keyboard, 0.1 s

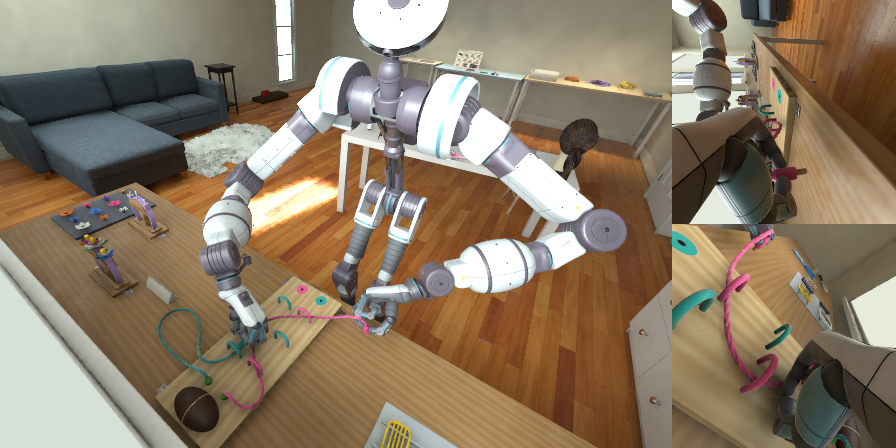R -213 787 502, -19 95 -26, 81 0 -58, 0, tips 25 45 132, 28 69 134, 9 54 83. L 121 756 532, -46 57 -68, 83 1 -56, 3, tips 24 -40 133, 27 -72 136, 9 -55 82. Base. Camera 813, 3 59 81, 100 -5 0

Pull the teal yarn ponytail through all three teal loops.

R> w10 i4 l2 middle 0 1 0 L> x3
